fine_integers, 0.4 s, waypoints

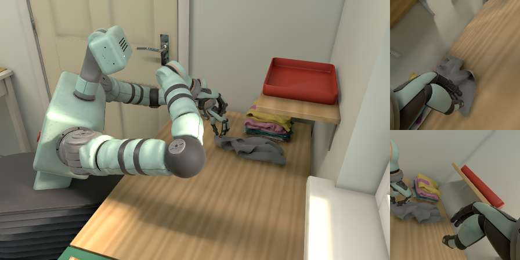R 530 -100 229, 25 4 -97, 96 12 25, 30, tips 12 18 104, 18 61 105, 3 61 105. L 614 96 28, 5 -3 -100, -76 65 -5, 5, tips 12 -31 104, 20 -49 106, 3 -48 106. Base. Camera 279 -980 723, 18 84 -52, 98 -20 2
52986,-9986,22907,19584,22218,2884,3014,1223,1791,10444,1773,6069,10526,330,6060,10526,61412,9580,2779,-13063,28244,-709,530,1194,-3068,10359,1951,-4924,10595,270,-4791,10563,0,0,0

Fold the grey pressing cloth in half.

52986,-10003,22890,19586,22218,2891,3033,1236,1771,10446,1770,6073,10524,336,6002,10513,61642,9552,2912,-9192,29897,-516,2199,1240,-2210,10443,1790,-5593,10576,381,-5602,10531,-2,-4,0
